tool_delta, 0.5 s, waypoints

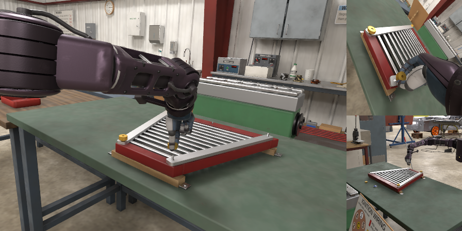R 15 231 563, 0 100 0, 13 0 99, 19, tips 13 23 104, 20 55 105, 5 54 105, -8 36 47, -18 35 43. Base. Camera 335, 2 27 96, 100 -7 0

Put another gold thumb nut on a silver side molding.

R499500501501499499485t502511497i499493498m500495498r500500500l500500500 B500500500
